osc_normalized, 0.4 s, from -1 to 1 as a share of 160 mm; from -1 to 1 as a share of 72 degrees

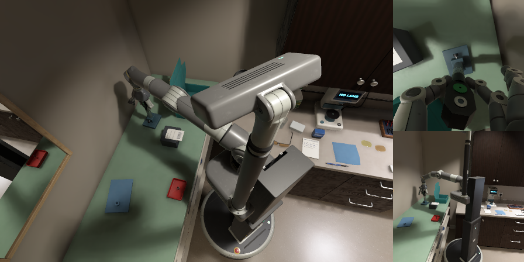R 806 165 1024, 0 0 -100, 96 28 0, 22, tips 0 -24 175, 30 95 176, 0 21 177, -30 94 176. Base. Camera -179 373 2153, 46 -27 -85, -59 -80 -7

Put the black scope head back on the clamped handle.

[0.000, -0.003, 0.000, 0.003, 0.002, -0.607, 0.90, 0.000, 0.000, 0.000, 0.000, 0.000, 0.000, 0.000, 0.000, 0.000, 0.000, 0.000, 0.000, 0.000, 0.000, 0.000]
